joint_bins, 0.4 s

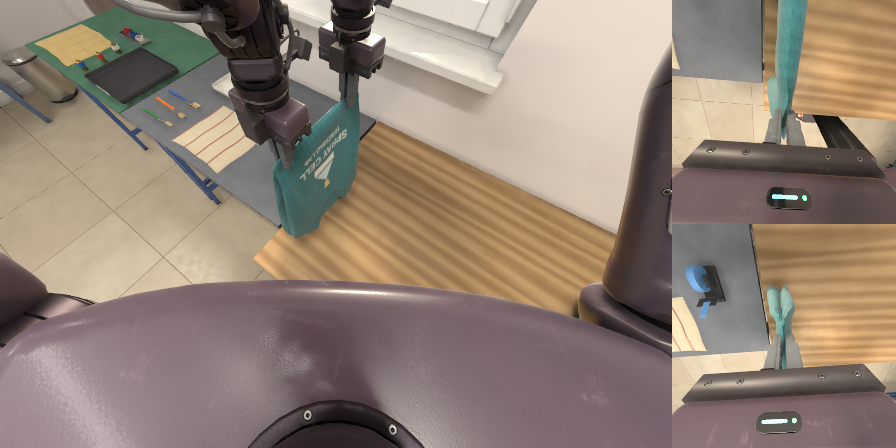R joints 131 -6 -135 66 -59 57 15, 571 -3 347, 0 1 -100, -55 -83 0, 5. L joints 143 30 -120 119 -68 39 141, 400 111 345, 0 0 -100, -56 -83 0, 7. Torso joints 755. Base. Camera 118 5 665, 44 2 -90, 4 -100 0

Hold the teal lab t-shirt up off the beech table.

122 153 140 164 130 97 137 0 111 120 137 140 138 110 154 12 128 128 128 128
